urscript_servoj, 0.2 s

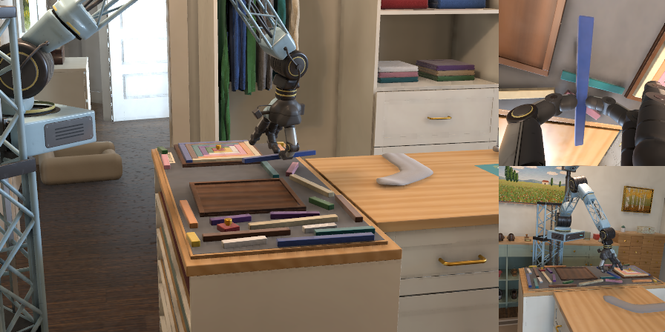R joints 43 48 20 96 -9 40 -89, 695 -297 71, 6 15 -99, 39 90 16, 13, tips 0 -20 158, 30 113 167, 0 16 160, -30 108 169. Torso joints 597. Base. Camera -917 -1480 575, 75 60 -26, 63 -78 0
servoj([0.7471, 0.8294, 0.3482, 1.6801, -0.1505, 0.6905, -1.5467])
rq_move(234)
set_thumb([0.000, -0.020, 0.158])
set_index([0.030, 0.113, 0.167])
set_middle([0.000, 0.016, 0.160])
set_ring([-0.030, 0.108, 0.169])
set_torso([0.597])
set_base([0.000, 0.000, 0.0000])

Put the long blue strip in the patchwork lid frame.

servoj([0.7490, 0.7726, 0.2607, 1.7715, -0.0548, 0.5920, -1.3108])
rq_move(255)
set_thumb([0.000, -0.017, 0.157])
set_index([0.030, 0.114, 0.166])
set_middle([0.000, 0.012, 0.158])
set_ring([-0.030, 0.105, 0.171])
set_base([0.000, 0.000, 0.0003])
